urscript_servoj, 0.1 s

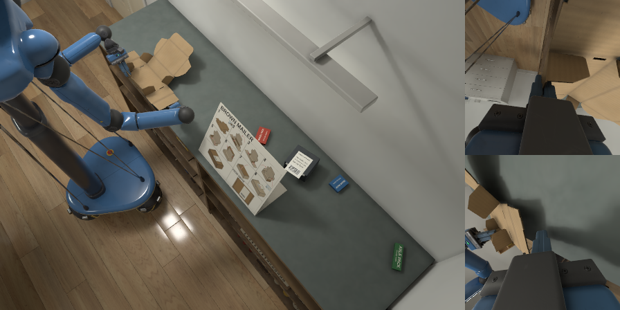R joints 28 9 78 41 -108 -22, 445 -250 24, 0 71 -70, 0 -70 -71, 0. L joints -4 -9 110 34 -97 100, 382 69 61, 1 -56 -83, 100 0 1, 7. Torso joints 788. Base. Camera 80 -1269 1574, 26 37 -89, 79 -61 -2
servoj([0.4862, 0.1650, 1.3693, 0.7222, -1.8831, -0.3785]) # right
rq_move(255) # right
servoj([-0.0693, -0.1514, 1.9266, 0.5970, -1.6954, 1.7409]) # left
rq_move(237) # left
set_torso([0.788])
set_base([0.000, 0.000, 0.0000])

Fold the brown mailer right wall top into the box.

servoj([0.4193, 0.1230, 1.4456, 0.7395, -1.8590, -0.3043]) # right
rq_move(254) # right
servoj([-0.0753, -0.1500, 1.9199, 0.5938, -1.6913, 1.7440]) # left
rq_move(255) # left
